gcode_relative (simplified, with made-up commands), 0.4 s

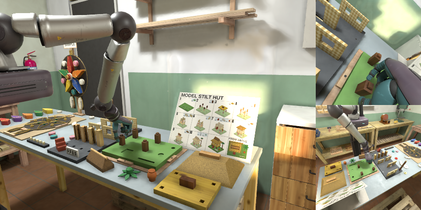R 517 0 47, -1 1 -100, 100 -2 -1, 25, tips 15 19 124, 15 74 125, 7 44 65, -10 41 59, -22 40 53. Base. Camera -244 -718 455, 82 53 -23, 54 -84 -4

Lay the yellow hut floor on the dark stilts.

G91 G1 X-1.2 Y-3.5 Z32.8 A0.0 B0.0 C0.0 S26.1
M100 (thumb) 0.2 1.0 0.0
M100 (index) -0.4 -1.1 0.8
M100 (middle) -1.0 -0.5 8.5
M100 (ring) 0.1 -0.6 3.9
M100 (little) 0.5 -1.5 4.9
